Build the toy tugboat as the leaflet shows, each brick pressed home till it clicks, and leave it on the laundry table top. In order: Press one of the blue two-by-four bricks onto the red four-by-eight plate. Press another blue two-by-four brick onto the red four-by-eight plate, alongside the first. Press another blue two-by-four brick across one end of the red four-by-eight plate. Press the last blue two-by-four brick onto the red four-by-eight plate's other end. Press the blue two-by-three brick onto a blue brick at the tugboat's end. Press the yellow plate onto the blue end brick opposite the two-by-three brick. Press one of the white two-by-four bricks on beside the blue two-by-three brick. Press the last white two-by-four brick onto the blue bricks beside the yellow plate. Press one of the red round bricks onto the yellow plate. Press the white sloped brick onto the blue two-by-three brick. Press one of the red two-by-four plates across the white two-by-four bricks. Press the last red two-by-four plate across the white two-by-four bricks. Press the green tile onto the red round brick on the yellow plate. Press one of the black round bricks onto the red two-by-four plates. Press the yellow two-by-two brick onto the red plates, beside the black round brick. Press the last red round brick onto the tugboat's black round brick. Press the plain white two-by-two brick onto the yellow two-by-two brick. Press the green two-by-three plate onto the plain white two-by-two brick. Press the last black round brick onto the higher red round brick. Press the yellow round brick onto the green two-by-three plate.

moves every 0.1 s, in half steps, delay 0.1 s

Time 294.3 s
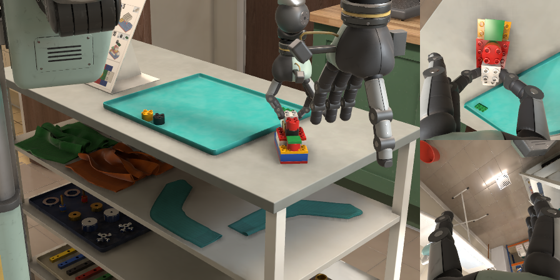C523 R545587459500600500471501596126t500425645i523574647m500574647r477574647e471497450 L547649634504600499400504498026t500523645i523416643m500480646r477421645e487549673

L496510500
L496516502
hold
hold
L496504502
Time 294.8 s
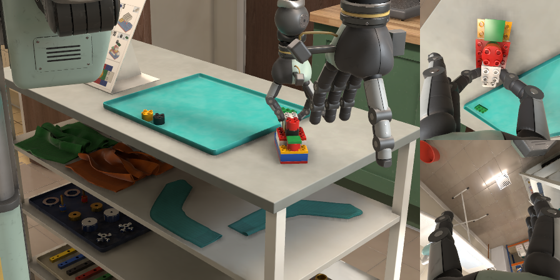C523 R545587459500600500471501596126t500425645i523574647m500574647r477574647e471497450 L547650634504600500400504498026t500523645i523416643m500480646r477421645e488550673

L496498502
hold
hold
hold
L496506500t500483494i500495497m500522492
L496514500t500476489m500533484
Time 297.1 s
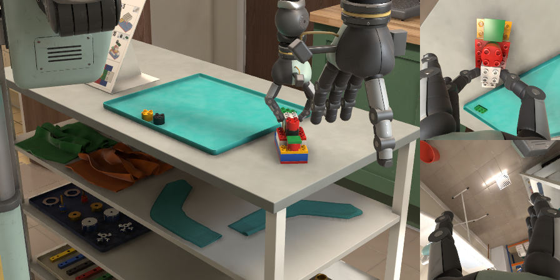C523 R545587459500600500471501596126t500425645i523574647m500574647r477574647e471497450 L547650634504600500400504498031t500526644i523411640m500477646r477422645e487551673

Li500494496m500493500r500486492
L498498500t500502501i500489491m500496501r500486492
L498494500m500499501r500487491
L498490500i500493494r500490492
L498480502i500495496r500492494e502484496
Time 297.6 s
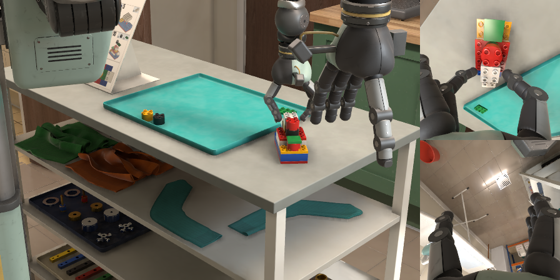C523 R545587459500600500471501596126t500425645i523574647m500574647r477574647e471497450 L547649634504600500400504498042t500530645i523401632m500471647r477402633e487550673

L498470502
L498468500
L496474502
L496484502
hold
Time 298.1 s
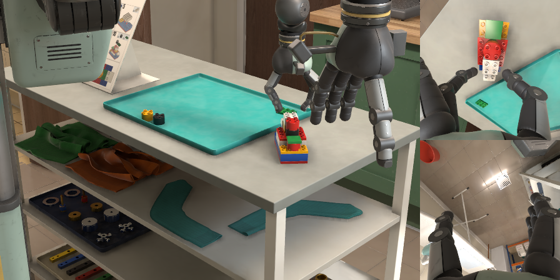C523 R545587459500600500471501596126t500425645i523574647m500574647r477574647e471497450 L546643634504600499400504498041t500530645i523398629m500471647r477398629e487546673

L498498500
hold
hold
Lt500503501m500498501
Lt500513504m500487503
Lt500526504m500471503
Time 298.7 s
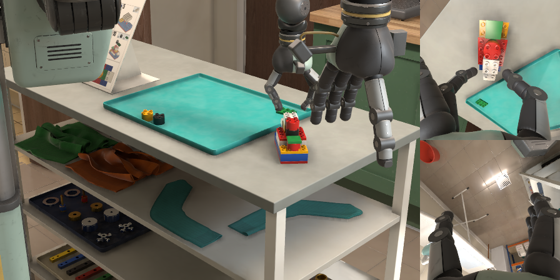C523 R545587459500600500471501596126t500425645i523574647m500574647r477574647e471497450 L547643634504600500400504498048t500533646i523398629m500467648r477398629e487546673

Lt500536501m500462500
Lt500533497m500468497
hold
Lt500513496
hold
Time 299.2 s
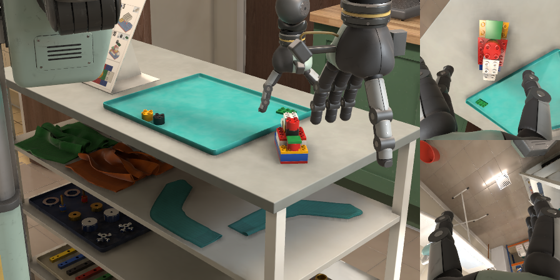C523 R545587459500600500471501596126t500425645i523574647m500574647r477574647e471497450 L547643634504600499400504498126t500571646i523398629m500427647r477398629e487546673

Lm500499499
L498496510t500499499m500503499
L499494522t500494500m500506500
L500498536500492500500t500491500m500509500
L500506548500484498500t500490500m500510500
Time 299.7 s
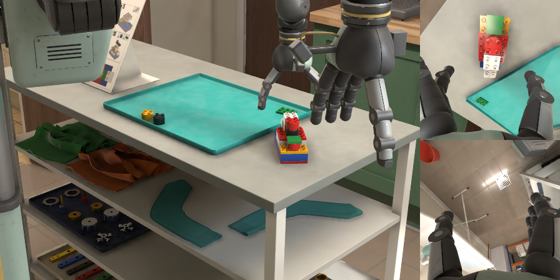C523 R545587459500600500471501596126t500425645i523574647m500574647r477574647e471497450 L547642638503600500400503495118t500569646i523398629m500433647r477398629e486546675

L501512554500478496500t500491499m500511499
L503512556500474496500t500492499m500510499
L503512554502472496500t500494500m500510500
L500514552502474496500t500494500m500510500e489508515
L501514554502472496500t500493500m500511499e489508515
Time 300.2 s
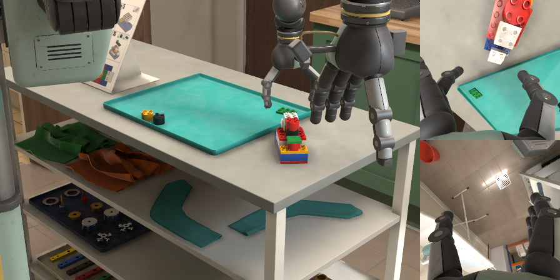C523 R545587460500600500471501596126t500425645i523574647m500574647r477574647e471497450 L548646653506600501404507472091t500558645i523398629m500449647r477398629e481548681

L502512552502472494500t500492499m500512493e487510517
L501514554502472496500t500492500m500512489
L501516554504474496500t500492499m500511486
L503514554504474496500t500491496m500510490
L503514554504472496500t500491493m500504495
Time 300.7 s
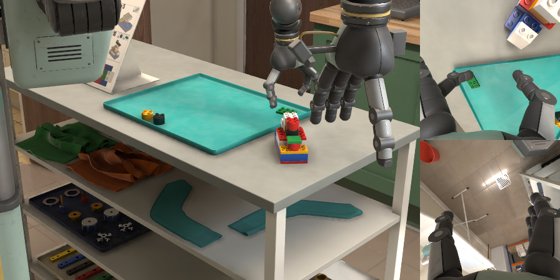C523 R545587460500600500471501596126t500425645i523574647m500574647r477574647e471497450 L549651667509599506415511449060t500547644i523398629m500469632r477398629e478552685

L502514552502472496500t500491490m500503498
L502514552502472496500t500491488
L503514554504472496500t500490490
L502516552504474496500t500493498m500504499
L500518550504476498500t500494503i500502502m500515495r500502502e506512494
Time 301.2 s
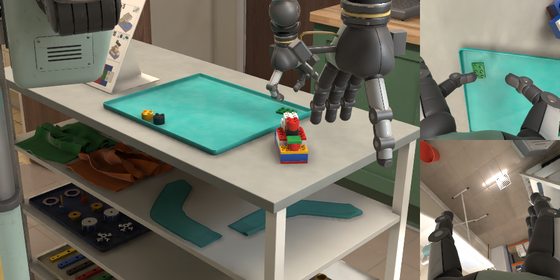C523 R545587459500600500471501596126t500425645i523574647m500574647r477574647e471497450 L551655682510599511431515429042t500532630i523398629m500472630r477398629e476556687

L500520550504478498500t500504502i500500499m500500501r500500499e508510492
L502520540502484498500t500501497
L499522528502492498500t500500496r500499499
L499516514t500498497i500498498
Li500498498r500497498
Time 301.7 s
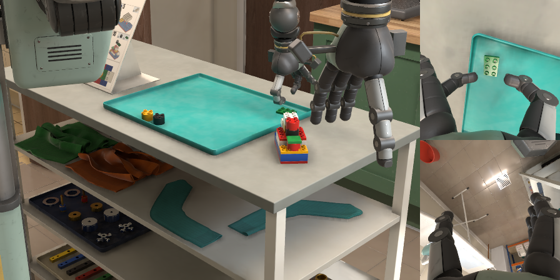C523 R545587460500600500471501596126t500425645i523574647m500574647r477574647e471497450 L551661691510599514441517421041t500531629i523401633m500472631r477400632e477559686

L498500500500500500500m500499500r500496497
Lr500498498
Li500498498
L498506500r500499499
L500518500
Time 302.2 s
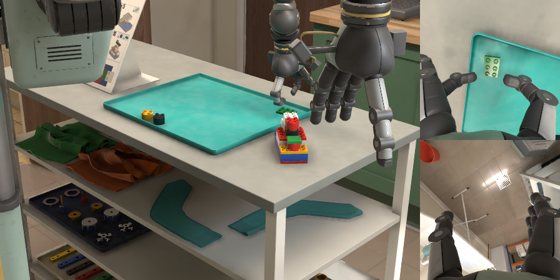C523 R545587459500600500471501596126t500425645i523574647m500574647r477574647e471497450 L552661691510599514441517421041t500530629i523404634m500472631r477399631e477559685

L500528500
L498534500
L498532500
L498526500
L496518500
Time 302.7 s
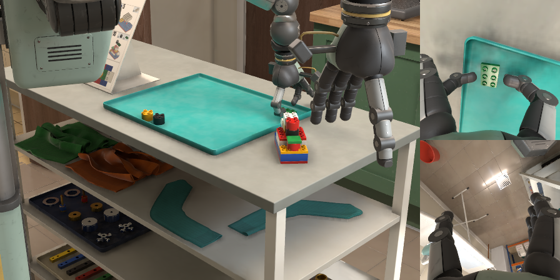C523 R545587460500600500471501596126t500425645i523574647m500574647r477574647e471497450 L552670691510599514441517421041t500530629i523404635m500472631r477399630e479565683

L496512500i500496497
L498508500
Lt500500501
Li500496496
Lt500501502i500496496
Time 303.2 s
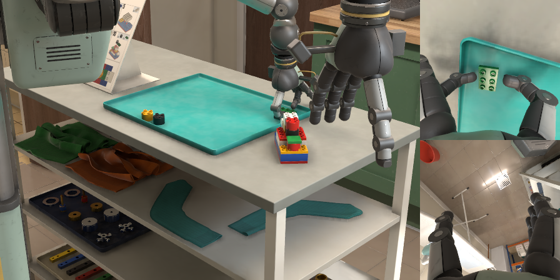C523 R545587459500600500471501596126t500425645i523574647m500574647r477574647e471497450 L552671691510599514441517421040t500529627i523401632m500472631r477399630e479566682

hold
Lt500497502m500504500r500499499
Lt500496502m500505500
Lt500496501m500505499
Lt500497501m500505500
Lm500504500
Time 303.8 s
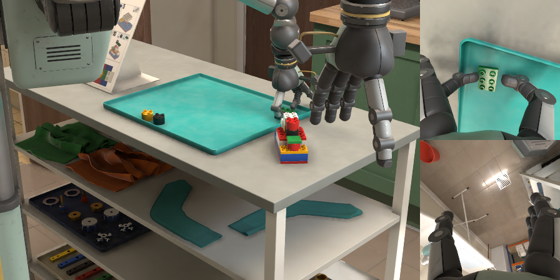C523 R545587459500600500471500596126t500425645i523574647m500574647r477574647e471497450 L552671690510599513441516421032t500526628i523401632m500476631r477399631e479566682

Lt500497501m500503500
Lt500497501
Lt500497501
Lt500501500i500497497m500503499r500499499
Lt500499500i500500499m500506498r500502501
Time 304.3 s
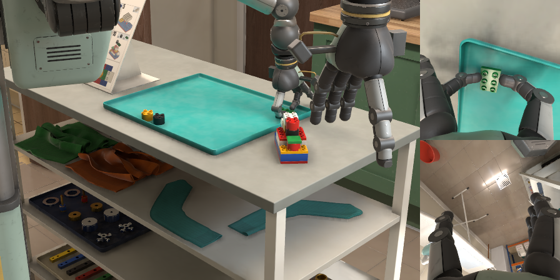C523 R545587459500600500471501596126t500425645i523574647m500574647r477574647e471497450 L552671690510599514441517421026t500523628i523401633m500479631r477399631e479566682

Li500503502r500505504
Lt500498500i500504503m500506498r500505504
Li500503502r500503503
Lr500502501
Li500499499
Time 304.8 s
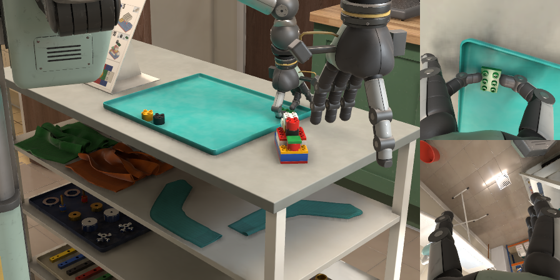C523 R545587459500600500471501596126t500425645i523574647m500574647r477574647e471497450 L552671690510599514441517421026t500524628i523411640m500480631r477408638e479566682

L496500502r500502502
L496492502i500497498r500505503
L496482502
L496474500
L496464490500502498500r500503501
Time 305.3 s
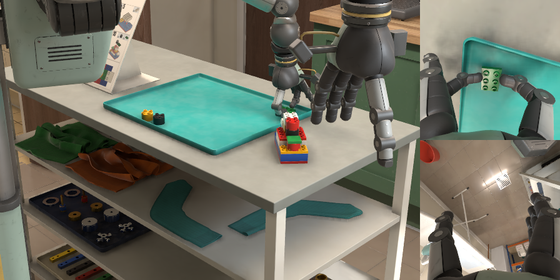C523 R545587460500600500471501596126t500425645i523574647m500574647r477574647e471497450 L552668691510599514441517421025t500524628i523411640m500481631r477413641e478564684

L495450476498506500500i500497498
L494446460498516502500i500496497m500504499r500500499e500464504
L491456446496526504500t500498500i500495496m500503499r500496498e502468500
L491466440494532504500i500495496r500494497e504474498
L491472436494534506500t500499500i500494496m500502499r500494496
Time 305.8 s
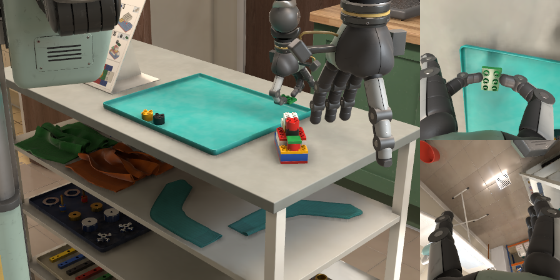C523 R545587459500600500471501596126t500425645i523574647m500574647r477574647e471497450 L551657679510599510427514433025t500524629i523409639m500481631r477411640e477556686

L493474434496534506500i500493495r500495496
L493478434496534506500i500494495r500494496
L491478434494534506500i500496497r500494497
L491478434496534506500i500497497r500496497
L491478434496534506500r500498498
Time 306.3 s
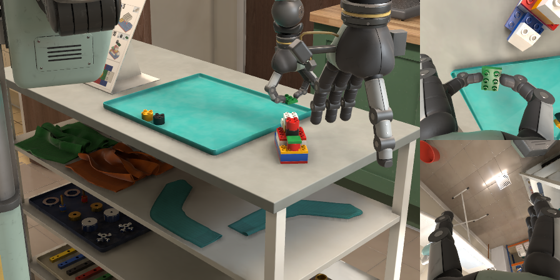C523 R545587459500600500471501596126t500425645i523574647m500574647r477574647e471497450 L549651661507600504409508459025t500524629i523403634m500481631r477403634e480552682

L491478432496534506500i500496497m500501500r500498498e523480471
L493480434496534506500
L493480432498534506500r500498499
L493482434498532506500
L493486438498526506500r500499499
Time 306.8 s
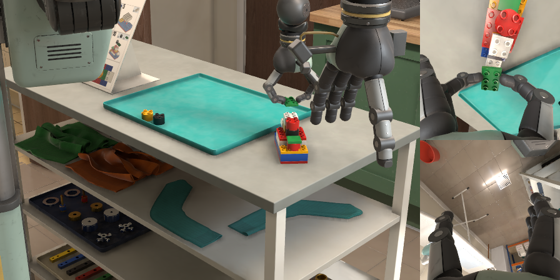C523 R545587459500600500471501596126t500425645i523574647m500574647r477574647e471497450 L548645642502600500401502490025t500524629i523401633m500481631r477400632e486547675

L492496450500518504500i500498498
L495508470
L495512486498502500500
hold
hold
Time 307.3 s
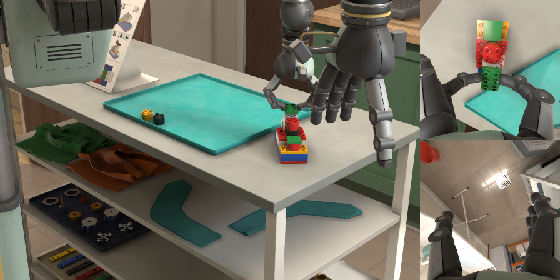C523 R545587459500600500471501596126t500425645i523574647m500574647r477574647e471497450 L547647634500600500400500498025t500524629i523402633m500481631r477400631e489548670

hold
hold
hold
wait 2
L496502502504500494500
L496504502506500490500
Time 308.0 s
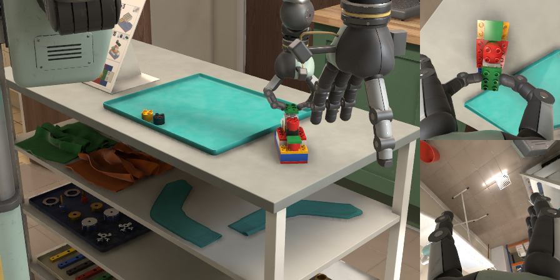C523 R545587459500600500471501596126t500425645i523574647m500574647r477574647e471497450 L547647634501600501400501498025t500524629i523402634m500481631r477400631e488548671

L496506500504500492500
L496506500
L498506500
L498506502
hold
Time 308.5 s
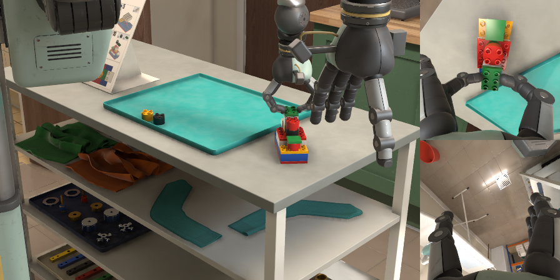C523 R545587459500600500471501596126t500425645i523574647m500574647r477574647e471497450 L547648634505600502400505498025t500524629i523402634m500481631r477400631e488549672

hold
Li500498498
Lt500500501i500499500m500501500
Lt500501500m500499500
Li500499499
Lt500502500i500500501m500498500
Lt500502500i500499500m500498500
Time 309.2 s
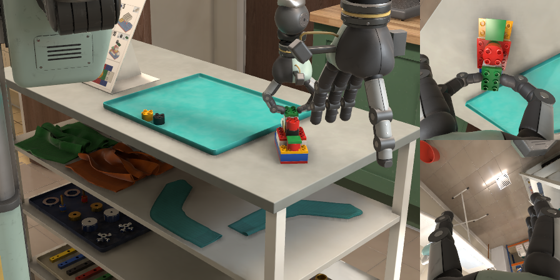C523 R545587459500600500471501596126t500425645i523574647m500574647r477574647e471497450 L547649634505600502400505498027t500525629i523402633m500480631r477400631e488549672

Lt500506500m500494500
Lt500507501i500498498m500491500r500499499
Lt500505500i500496497r500498498
Lt500502500i500496497m500496500
Lr500498499
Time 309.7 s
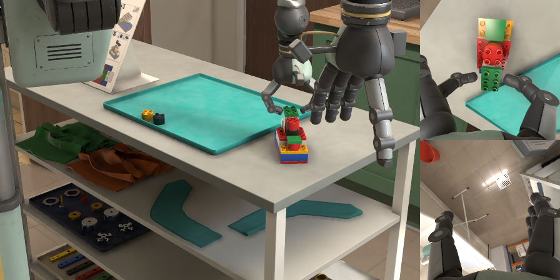C523 R545587459500600500471501596126t500425645i523574647m500574647r477574647e471497450 L547649634505600502400505498042t500531629i523398630m500471631r477399630e488549672

L498498500i500499499
Lt500499500
Li500498498
L496494502
L496488502
L498476502e502480494
